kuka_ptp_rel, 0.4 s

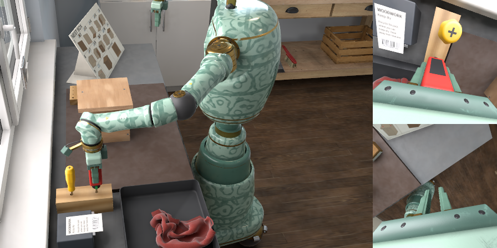R joints 101 70 -87 114 134 -117 84, 420 -342 285, 1 1 -100, 0 -100 -1, 20. L joints 81 78 -88 65 120 -93 38, 414 632 153, 0 0 -100, 40 -92 0, 42. Torso joints 365. Base. Camera -20 1696 1215, 10 -80 -59, -98 -17 6

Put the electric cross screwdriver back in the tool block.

R: PTP_REL {A1 0.00, A2 -0.06, A3 -0.01, A4 -0.04, A5 0.00, A6 -0.01, A7 0.03}
L: PTP_REL {A1 -0.08, A2 -0.36, A3 0.02, A4 -0.68, A5 0.23, A6 -0.12, A7 -0.31}
L: GRIP(65.8)
